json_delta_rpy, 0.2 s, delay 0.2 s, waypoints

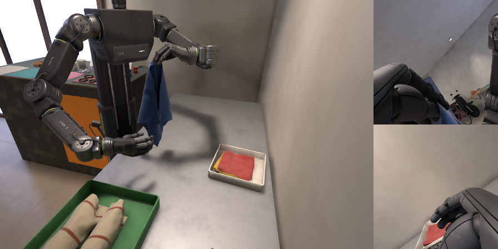R 507 -212 985, -9 99 -9, 99 9 8, 41, tips 13 13 105, 17 66 106, 3 66 105, -10 66 102, -23 67 92. L 437 -98 1222, -47 -68 -56, 22 53 -82, 0, tips 11 -41 104, 20 -43 106, 1 -41 106, -10 -38 102, -23 -39 92. Base. Camera 1053 -570 1383, -61 63 -48, 71 70 3

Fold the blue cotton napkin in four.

{"right": {"position": {"x": 1.4, "y": 0.3, "z": -0.4}, "rotation": {"roll": -0.1, "pitch": -0.4, "yaw": 0.8}, "thumb": {"thumb_x": 0.2, "thumb_y": -0.9, "thumb_z": -0.1}, "index": {"index_x": 0.3, "index_y": -0.3, "index_z": 0.2}, "middle": {"middle_x": -0.1, "middle_y": -0.8, "middle_z": 0.5}, "little": {"little_x": -0.2, "little_y": 0.0, "little_z": 0.0}}, "left": {"position": {"x": -1.6, "y": -2.5, "z": -0.3}, "rotation": {"roll": 0.1, "pitch": 0.1, "yaw": -2.2}, "thumb": {"thumb_x": 4.6, "thumb_y": -23.4, "thumb_z": -11.4}, "index": {"index_x": -4.2, "index_y": 16.5, "index_z": -7.3}, "middle": {"middle_x": 2.4, "middle_y": 8.3, "middle_z": -5.1}}, "base": {"forward": 0.0, "left": 0.6, "turn_left": 0.0}}
